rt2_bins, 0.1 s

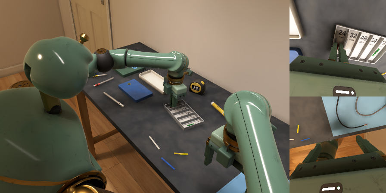R 469 -323 150, 0 0 -100, 0 -100 0, 110. L 678 98 16, 0 0 -100, -19 -98 0, 7. Camera 87 -502 659, 48 66 -58, 81 -59 0

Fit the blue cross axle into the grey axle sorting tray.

0 128 128 128 128 128 128 0 128 128 133 128 128 128 236
